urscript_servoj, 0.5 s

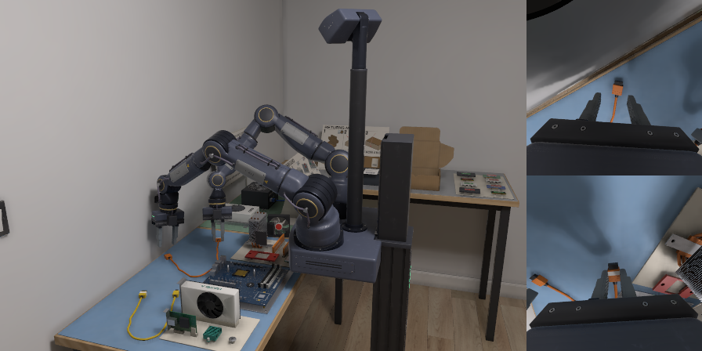R joints -9 62 11 86 -22 42 100, 485 9 51, -10 23 -97, -91 -41 0, 20. L joints -11 69 -5 57 -26 57 -12, 641 125 62, 7 10 -99, -57 -81 -12, 48. Torso joints 591. Base. Camera -243 1498 748, 33 -91 -26, -94 -34 -2
servoj([-0.1615, 1.0763, 0.1946, 1.5069, -0.3888, 0.7328, 1.7387]) # right
rq_move(210) # right
servoj([-0.1866, 1.2105, -0.0873, 0.9866, -0.4542, 0.9941, -0.2060]) # left
rq_move(145) # left
set_torso([0.591])
set_base([0.000, 0.000, 0.0000])

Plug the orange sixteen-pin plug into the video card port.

servoj([-0.1553, 1.0802, 0.1993, 1.4994, -0.3840, 0.7437, 1.7321]) # right
rq_move(255) # right
servoj([-0.1447, 1.2435, -0.0587, 0.9631, -0.4373, 0.9830, -0.2557]) # left
rq_move(161) # left
set_base([0.000, 0.000, 0.0001])
